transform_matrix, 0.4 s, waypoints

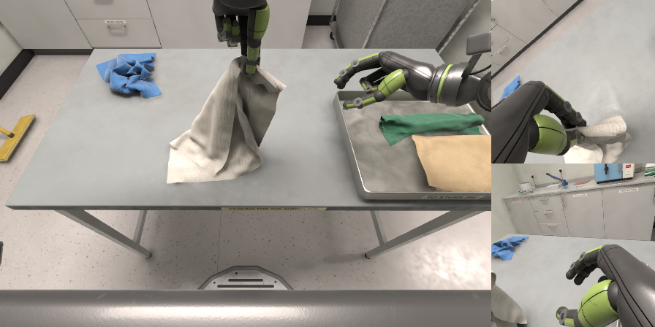R 458 -201 1000, 2 76 -65, 99 8 12, 40, tips 15 20 125, 23 75 126, 6 74 125, -10 40 66, -21 39 60. L 448 -10 1068, -26 0 -97, -96 -9 26, 0, tips 14 -39 125, 25 -52 126, 8 -52 126, -10 -43 56, -22 -42 51. Base. Head 0 58. Camera 91 -2 1325, 53 0 -85, 0 -100 0
right matrix: -0.141 0.990 0.020 0.458 0.643 0.076 0.762 -0.201 0.753 0.120 -0.647 1.000; gripper: 0.040; thumb: 0.015 0.020 0.125; index: 0.023 0.075 0.126; middle: 0.006 0.074 0.125; ring: -0.010 0.040 0.066; little: -0.021 0.039 0.060
left matrix: 0.085 -0.962 -0.261 0.448 -0.996 -0.088 0.000 -0.010 -0.023 0.260 -0.965 1.068; gripper: 0.000; thumb: 0.014 -0.039 0.125; index: 0.025 -0.052 0.126; middle: 0.008 -0.052 0.126; ring: -0.010 -0.043 0.056; little: -0.022 -0.042 0.051
base: 0.000 0.000 0.000
head: 0.000 1.013

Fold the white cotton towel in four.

right matrix: -0.142 0.990 0.019 0.453 0.642 0.077 0.763 -0.188 0.753 0.120 -0.647 1.028; ring: -0.010 0.041 0.066
left matrix: 0.022 -0.996 -0.091 0.441 -1.000 -0.023 0.001 0.018 -0.003 0.091 -0.996 1.143; thumb: 0.017 -0.064 0.114; index: 0.020 -0.038 0.121; middle: 0.005 -0.041 0.119; little: -0.021 -0.041 0.051
head: 0.000 1.012
